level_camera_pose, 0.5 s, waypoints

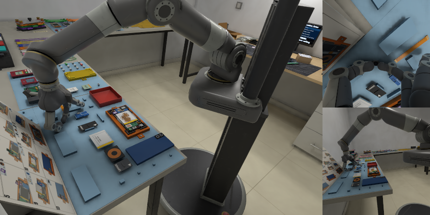R -341 527 603, 1 100 8, 10 -9 99, 8, tips 0 -18 158, 30 122 159, 0 13 160, -30 121 160. Base. Camera 534, 6 56 83, 99 -10 0
R415632401501600508510491599008t500500500i500500500m500500500r500500500 B500500500

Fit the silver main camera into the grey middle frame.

R415630401501600508510491599000t500507497i500487509m500491495r500489508
